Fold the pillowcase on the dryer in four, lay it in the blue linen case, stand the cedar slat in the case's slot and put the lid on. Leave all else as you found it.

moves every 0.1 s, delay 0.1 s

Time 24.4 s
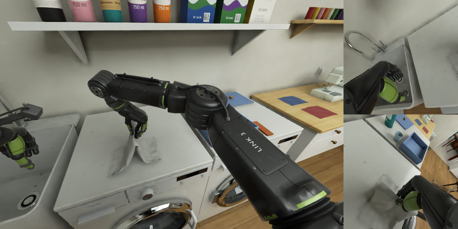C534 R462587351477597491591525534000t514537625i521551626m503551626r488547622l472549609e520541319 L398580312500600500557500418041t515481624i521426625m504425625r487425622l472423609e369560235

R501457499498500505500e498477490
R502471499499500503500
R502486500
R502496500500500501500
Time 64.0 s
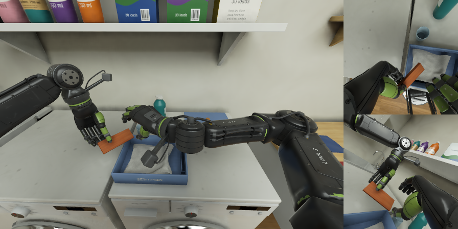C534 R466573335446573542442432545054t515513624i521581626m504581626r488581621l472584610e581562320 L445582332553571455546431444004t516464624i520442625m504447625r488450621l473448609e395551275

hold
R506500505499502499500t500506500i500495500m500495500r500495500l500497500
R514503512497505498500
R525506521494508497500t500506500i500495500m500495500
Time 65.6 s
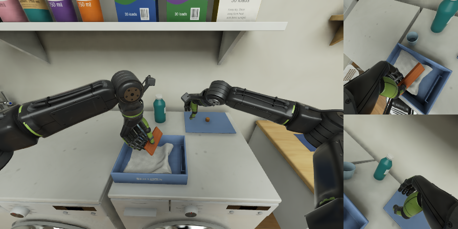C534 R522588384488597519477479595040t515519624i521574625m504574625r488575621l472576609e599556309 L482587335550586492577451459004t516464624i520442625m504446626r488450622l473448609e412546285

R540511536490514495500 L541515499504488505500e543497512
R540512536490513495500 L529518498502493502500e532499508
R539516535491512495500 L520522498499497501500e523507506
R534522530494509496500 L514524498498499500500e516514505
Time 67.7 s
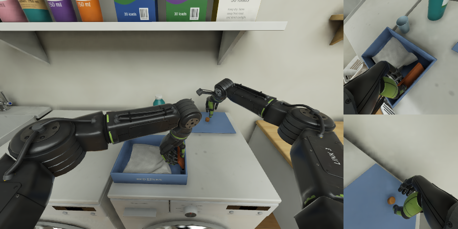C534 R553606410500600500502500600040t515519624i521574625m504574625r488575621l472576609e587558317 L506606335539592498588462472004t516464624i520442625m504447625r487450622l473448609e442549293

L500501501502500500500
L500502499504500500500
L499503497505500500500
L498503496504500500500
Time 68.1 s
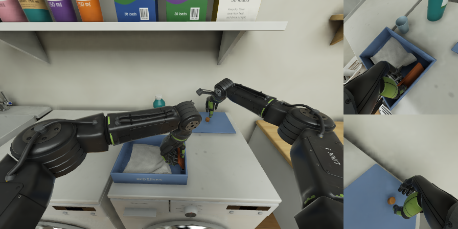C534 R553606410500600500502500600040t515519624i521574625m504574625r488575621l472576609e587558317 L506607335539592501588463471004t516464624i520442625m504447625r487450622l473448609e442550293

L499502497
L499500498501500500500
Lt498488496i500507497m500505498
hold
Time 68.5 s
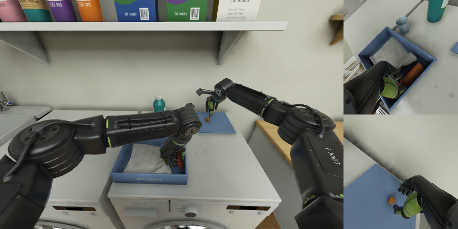C534 R553606410500600500502500600040t515519624i521574625m504574625r488575621l472576609e587558317 L506609335539592504588464469004t516464624i520442625m504447625r487450622l473448609e441550293

hold
hold
hold
hold
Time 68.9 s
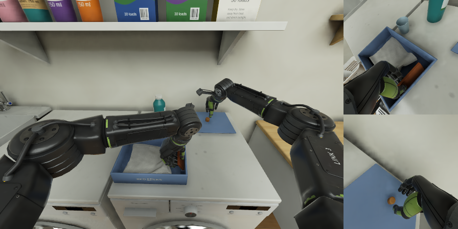C534 R553606410500600500502500600040t515519624i521574625m504574625r488575621l472576609e587558317 L506609335539592504588464469004t515464624i521442625m504447626r487451622l473448609e441550293

L498499499
hold
hold
Lt498489496i500506498m500504498
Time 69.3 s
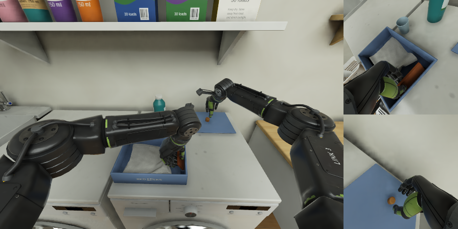C534 R553606410500600500502500600040t515519624i521574625m504574625r488575621l472576609e587558317 L505609335539592504588464469004t515464624i521442625m504447626r487451622l473448609e440550293

L498499498t499495498i500502499m500502499r500501500
Lt500501500i500499500m500499500r500499500l500499500
Lt500503500i500497500m500497500r500497500l500497500
L498498498t500504500i500496500m500496500r500497499l500495500
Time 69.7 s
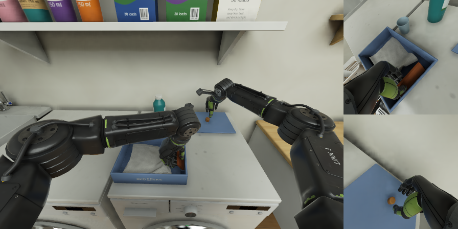C534 R553606410500600500502500600040t515519624i521574625m504574625r488575621l472576609e587558317 L505609335539592504588464469007t516465624i521441625m504446626r487450622l473448609e440550293

L498497498r500496500
L499494499t500501500i500499500m500494500r500494500l500494500
L500491499i500501500r500492500l500493500
L501491499i500501500r500492500l500493500
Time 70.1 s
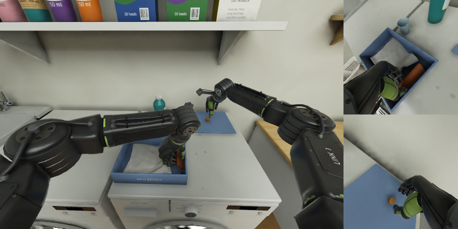C534 R553606410500600500502500600040t515519624i521574625m504574625r488575621l472576609e587558317 L505607335539592504588464469014t515468624i521438625m504441626r487444622l473442609e440550293

L502493499
L505495498
L507497498
L508499499
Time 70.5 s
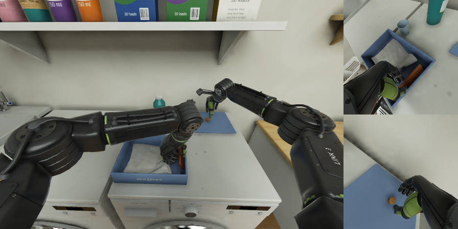C534 R553606410500600500502500600040t515519624i521574625m504574625r488575621l472576609e587558317 L507605334539592504588464469015t515468624i521439625m504438626r487438622l473436609e441549293

R499499498 L507499499
R499504498 L502498498
R498509497 L496495499
R497513496 L493488499
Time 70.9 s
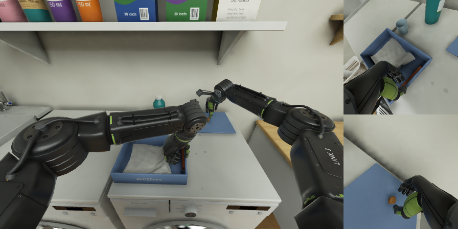C534 R553608410500600500502500600040t515519624i521574625m504574625r488575621l472576609e587559317 L509605335539592504588464469015t515468624i521439625m504438626r487438622l473436609e443549293

R497515496 L491480499
R498513497 L483469499e487482496
R499510498 L474461500e479475493
R499506498 L465458500e474468489
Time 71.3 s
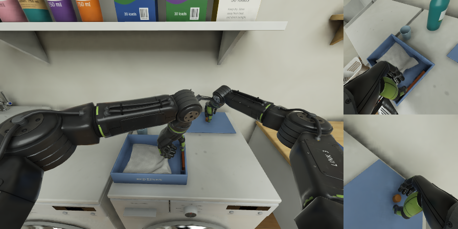C534 R552614409500600500502500600040t515519624i521574625m504574625r488575621l472576609e587561317 L503594335539592505588464469015t515468624i521439625m504438626r487438622l473436609e439544292

R499503499 L462462499e473472488
L470471499e479483490
L480481500
L491490500
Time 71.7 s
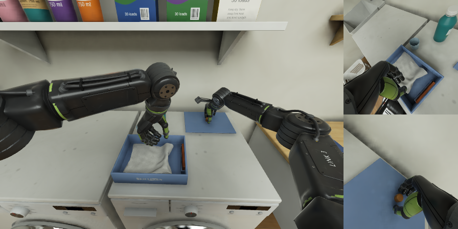C534 R553616409501600500502500600040t515519624i521574625m504574625r488575621l472576609e587562317 L489580335539592505588464469015t515468624i521439625m504438626r487438622l473436609e428533287

L497497499
hold
hold
hold
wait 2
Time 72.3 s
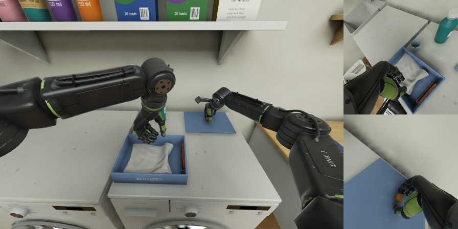C534 R552616409500600500502500600040t515519624i521574625m504574625r488575621l472576609e587562317 L488578335539592504588464469015t515468624i521439625m504438626r487438622l473436609e426532286

R499498498
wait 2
Rt501507500i500493500m500493500
Rt501516500i501493501m500493501
Ri501493501m500492501
Rt501510500i500493500m500491500
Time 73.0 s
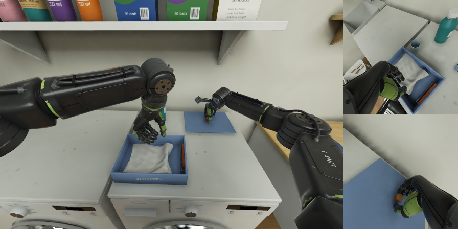C534 R552616409500600500502500600029t516525624i521569626m504569626r488575621l472576609e587562317 L488578335539592504588464469015t515468624i521439625m504438626r487438622l473436609e426532286

Rt501507500i500492500m500491499
Rt501510499i499492499
Rt501513497i499492499m501492497
Rt501517495i499489498m501489496
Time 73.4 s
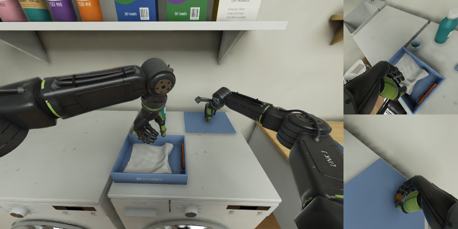C534 R552616409500600500502500600016t516532625i522565627m504562626r488575621l472576609e587562317 L488578335539592504588464469015t515468624i521439625m504438626r487438622l473436609e426532286

Rt500516495m501488495
Rt500515496m501487495
Rt499514496m501487494
hold
R499499498 L498498498t500507500i500493500m500494499r500494500l500494500
R499495498 L491498496t500515500i500485500m500486499r501490500l500487500
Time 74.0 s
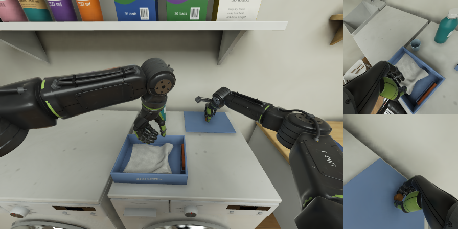C534 R552616409500600500502500600015t516532626i522564627m504560626r488575621l472576609e587562317 L488578335539592504588464469015t515468624i521439625m504438626r487438622l473436609e426532286

R499488497 L481498493500501502500m500486500r501490500l500487500
R499476491 L467497488500503503500i500491500r500490500l500491500
R498466483 L455496484501504504500l500496500e464494484
R497461471 L448495482501504505500e462485476
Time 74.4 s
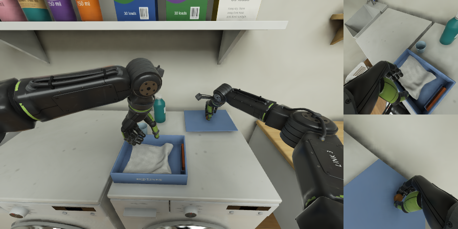C534 R552610407501600500502500600015t516531626i522563627m504559626r488575621l472576609e588560315 L477578332536593504588467467043t515482624i521424625m504424625r488425622l472422609e419531283

R495460460 L446495481500504506500e462487473
R491468452 L446495481499504506500e462495473
R484477449 L446496481499504505500e462500471
R475488447 L445496482500504506500
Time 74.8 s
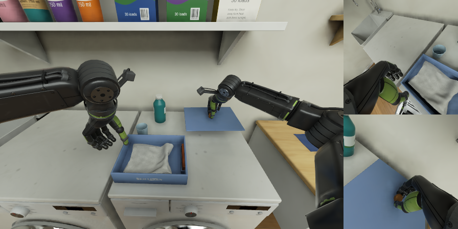C534 R549596389501600501502499600015t516531626i522563627m504559626r488575621l472576609e599555309 L453577325528596502588475461045t515483624i521424625m504423625r487423622l472421609e401527273

R469495446 L444497482500504506500
R467497445e503496497 L445496482500504506500
R465498446e498495502 L445496481500504506500
R461498453e487494511 L446496481500504506500
